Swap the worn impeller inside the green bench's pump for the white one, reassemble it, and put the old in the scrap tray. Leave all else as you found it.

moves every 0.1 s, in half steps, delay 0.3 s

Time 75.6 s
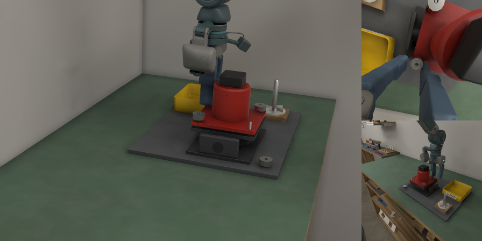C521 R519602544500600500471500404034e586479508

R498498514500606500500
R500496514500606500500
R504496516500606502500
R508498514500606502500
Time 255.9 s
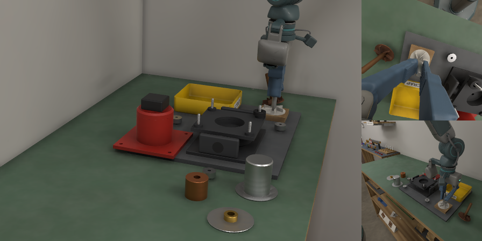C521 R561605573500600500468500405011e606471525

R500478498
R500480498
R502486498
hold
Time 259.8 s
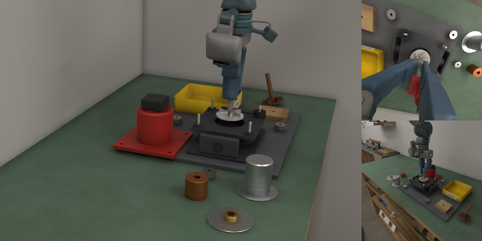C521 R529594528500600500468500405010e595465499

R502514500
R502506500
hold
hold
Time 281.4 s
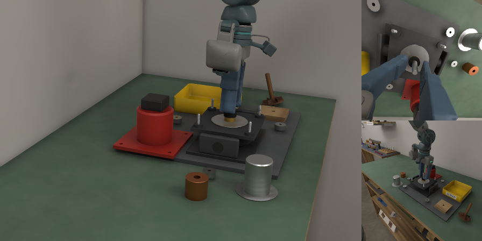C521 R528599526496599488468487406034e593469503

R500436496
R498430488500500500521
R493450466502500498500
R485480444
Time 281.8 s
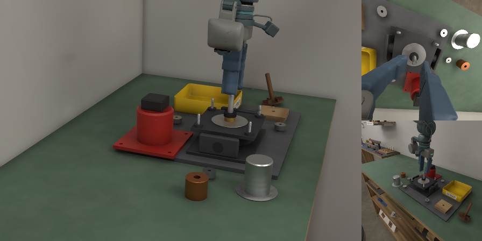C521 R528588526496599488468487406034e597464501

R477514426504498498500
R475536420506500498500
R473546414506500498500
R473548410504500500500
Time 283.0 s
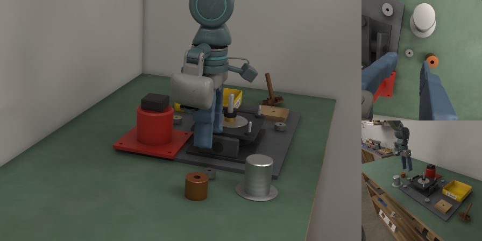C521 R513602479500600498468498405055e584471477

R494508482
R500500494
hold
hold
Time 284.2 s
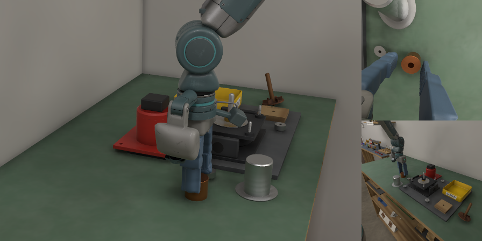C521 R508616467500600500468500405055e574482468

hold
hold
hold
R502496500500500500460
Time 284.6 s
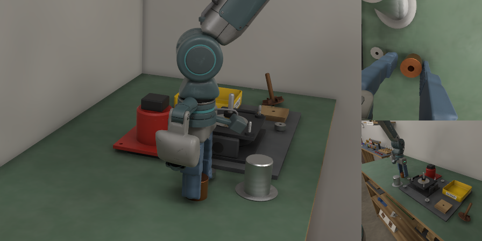C521 R509619468500600500468500405055e573484469

R502496502500500500460
R502496502500500502460
hold
R504498500500500500460
hold
R504494500
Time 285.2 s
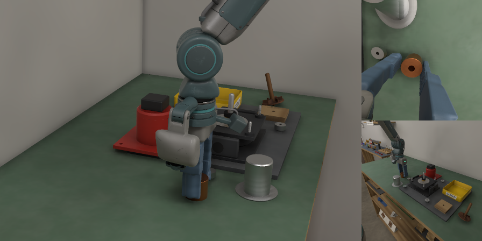C521 R509619468500600500468500405041e573483469

R504488500
R502482500
R502480500
R502484500
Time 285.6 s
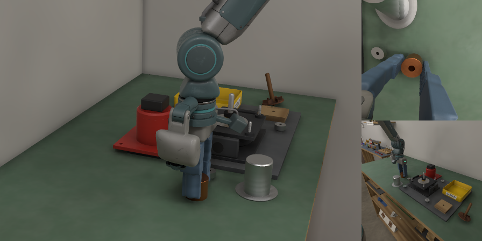C521 R509619468500600500468500405041e573483469

R502488500
hold
hold
hold
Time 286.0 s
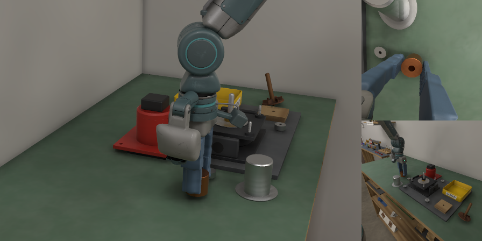C521 R509616468500600500468500405041e574482469

R508484516
R515472534
R521456556
R527446570
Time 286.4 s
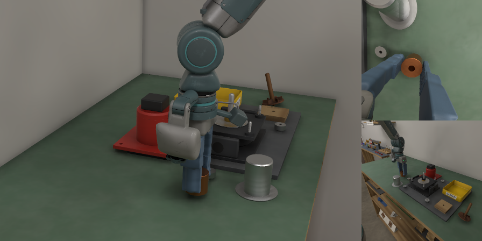C521 R509616468500600500468500405041e574482469

R529440580
R529438584
R529438584
R531438584
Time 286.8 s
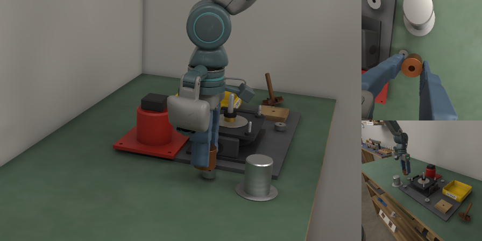C521 R513607481500600499468499405041e579475475

R531438584
R531438584
R529438584
R529440582
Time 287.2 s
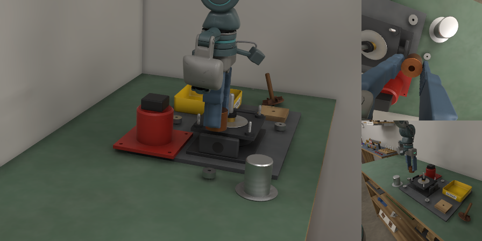C521 R519595499500600499468499405041e588467483

R527446572
R523460558
R515488544
R512516532
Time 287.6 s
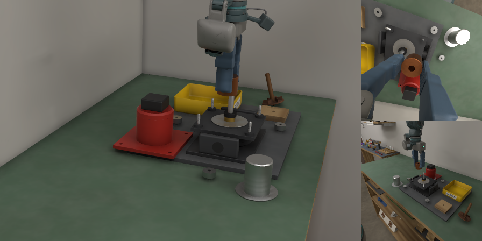C521 R525583516500600499468499405041e597461491

R508534516
R504538504
R502530498
R502520498
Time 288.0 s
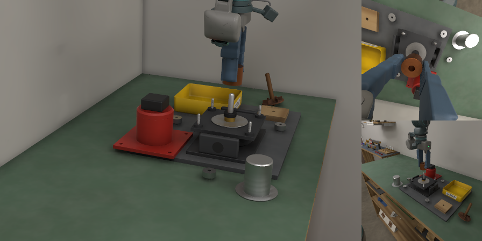C521 R528583525500600499468500405041e599461495

hold
R504500500
hold
hold
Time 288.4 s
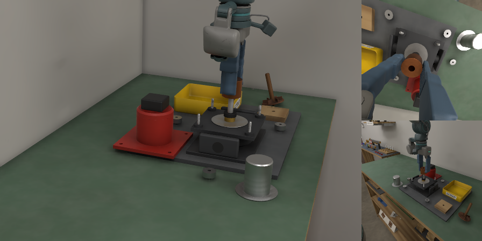C521 R528589525500600500468500405041e596463496

R502510500
R502526500
R502530500
R502524500
R502518500
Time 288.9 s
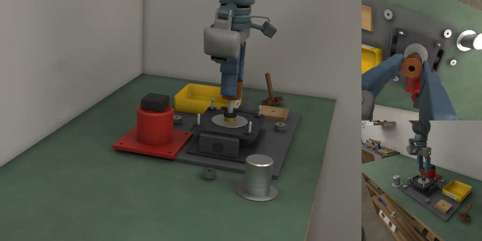C521 R528591525500600500468500405041e595464497

R502514500
R504508500
hold
hold
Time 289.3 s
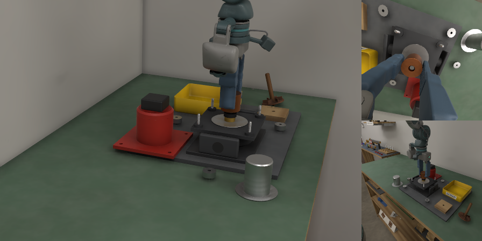C521 R528597525500600500468500405041e592467498

R504500500500500500512
hold
hold
hold
R502498500
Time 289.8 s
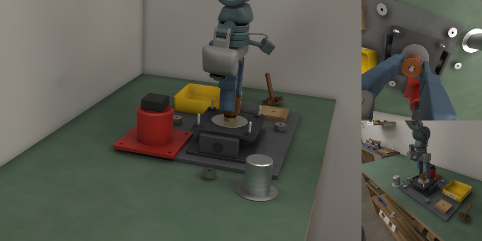C521 R528598525500600500468500405041e592468498

hold
R502496498
R500494496
R500492494
hold
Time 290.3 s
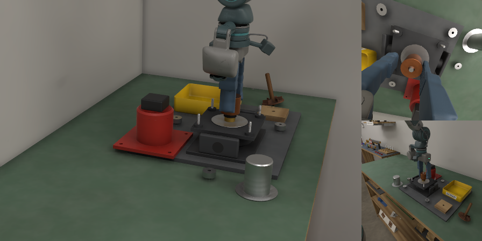C521 R528599525500600500468500405053e592468498

hold
hold
R504482500
R504466500
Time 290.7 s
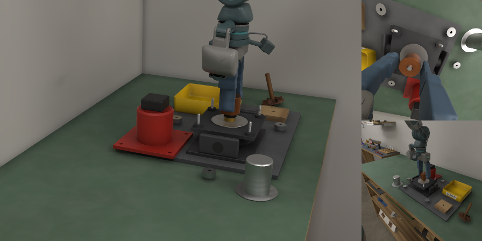C521 R528598524500600500468500405053e592467497

R504452500
R502450500
R502444494
R504444484500500500511
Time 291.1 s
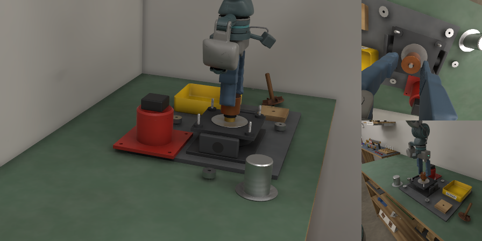C521 R528594524500600500468500405053e593466497

R509466464
R513496446
R515518426
R517530414
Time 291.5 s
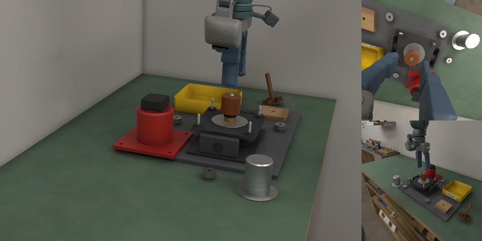C521 R528583522500600500468500405055e599461494

R519536406
R521538404
R521538404
R521538404
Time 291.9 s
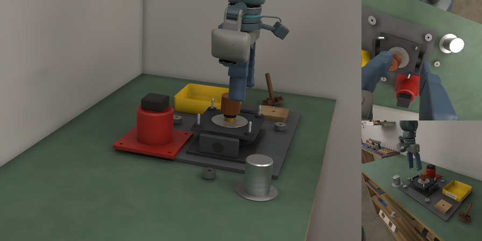C521 R531588506500600501468501405064e599459487

R519536408
R517532414
R515524436
R511514458
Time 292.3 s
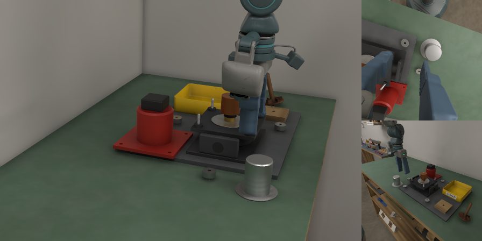C521 R535596485500600501468501405064e597459478

R508506480
hold
hold
hold
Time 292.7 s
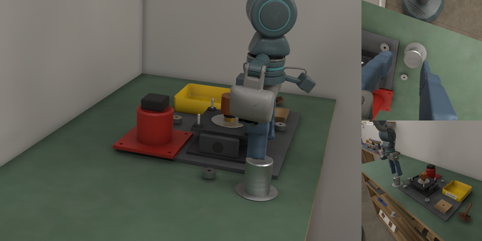C521 R537601472500600501468501405064e595460472

hold
R502512500
R500526500
R500538502
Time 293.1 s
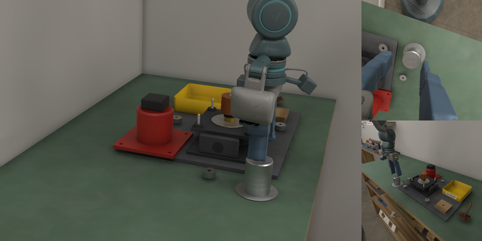C521 R537602472500600500468500405064e594461471

R502538502
R504532500
R504522500
R504512502
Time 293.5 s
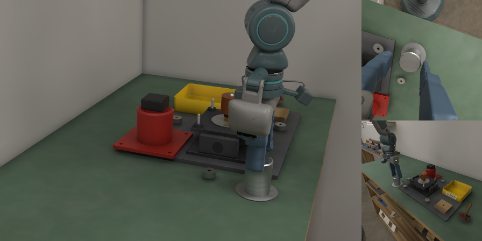C521 R537608472500600500468500405064e591464471

R504502506
hold
hold
hold
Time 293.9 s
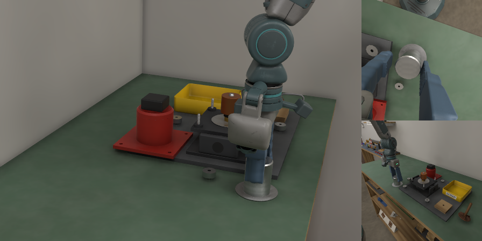C521 R537613473500600500468500405064e587467471

R502496500500500500460
R502496500500500500460
R502498500500500500460
R504498500500500500460
R504498500500500500490
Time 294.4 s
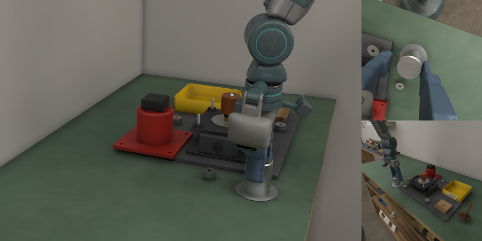C521 R537612473500600500468500405060e587467472

R504498502500500500490
R502494502500500500490
R502490500
R502484500
R504482500
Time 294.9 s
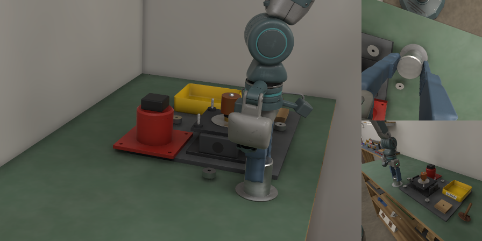C521 R537612473500600500468500405049e587467472

R504484500
R502490500
hold
hold
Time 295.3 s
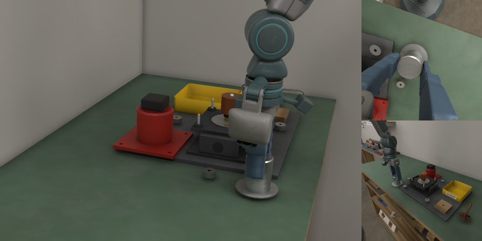C521 R537610473500600500468500405049e589465472

hold
R504476502
R504454504
R500438516
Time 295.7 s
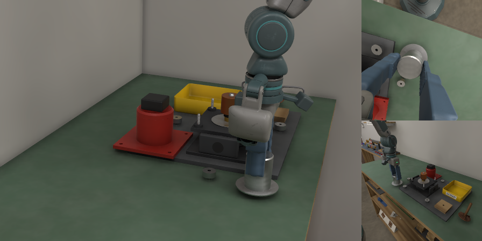C521 R537610473500600500468500405049e589465472

R498434530
R491436552
R489440570
R487442582
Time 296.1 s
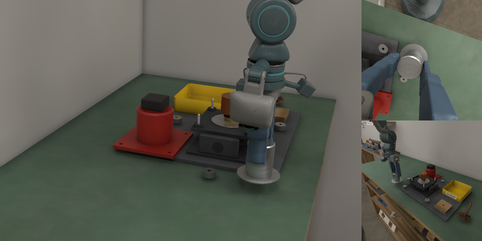C521 R537602474500600500468500405049e594461472

R487440586
R487438588
R487436590
R487436590
